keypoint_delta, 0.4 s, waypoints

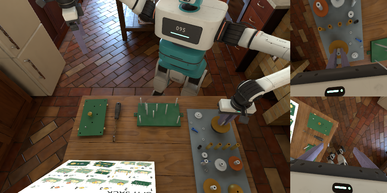R -302 455 624, 0 100 0, -30 0 95, 128. L 353 712 323, 0 100 0, -99 0 10, 15. Base. Camera 812, -3 83 56, 100 3 0

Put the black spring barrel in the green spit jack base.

R500500500 L371444546515500498486500502
